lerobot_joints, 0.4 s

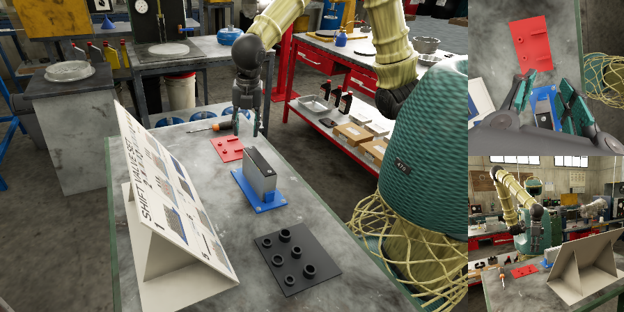R joints 159 12 17 111 -27 -59 138, 649 -188 130, -4 -11 -99, -94 34 0, 46. Torso joints 481. Camera 876 511 554, -21 -78 -59, -97 26 1
{"j1.pos": 159.4, "j2.pos": 12.3, "j3.pos": 16.9, "j4.pos": 111.0, "j5.pos": -26.8, "j6.pos": -58.8, "j7.pos": 138.3, "grip.pos": 41, "t1.pos": 481.2}

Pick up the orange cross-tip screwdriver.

{"j1.pos": 160.4, "j2.pos": 22.5, "j3.pos": 16.1, "j4.pos": 116.8, "j5.pos": -50.3, "j6.pos": -56.0, "j7.pos": 105.4, "grip.pos": 41, "t1.pos": 481.7}
